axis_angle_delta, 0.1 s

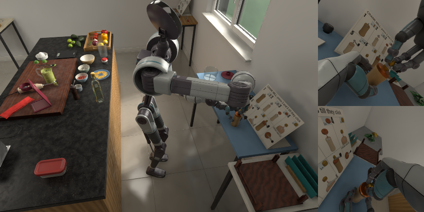R 649 -7 1017, -1 -1 -100, 18 -98 1, 9, tips 20 39 153, 34 68 154, 9 69 155. L 647 1 912, 41 -88 -26, -91 -42 1, 45, tips 22 -23 153, 33 -88 155, 9 -89 154. Base. Camera 217 -1126 2036, -12 71 -69, 99 17 0

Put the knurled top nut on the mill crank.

right position: 0.0 0.0 0.1; rotation: 0.00 0.00 1.00 2.0; gripper: 0.9; thumb: 0.0 -0.1 0.0; index: 0.0 0.1 0.0; middle: 0.0 0.1 0.0
left position: 0.0 0.1 0.0; rotation: -0.99 -0.12 0.05 0.2; gripper: 3.0; thumb: 0.3 -3.5 -0.9; index: -0.2 1.8 -0.5; middle: -0.1 1.8 -0.6
base: 0.0 0.0 0.0
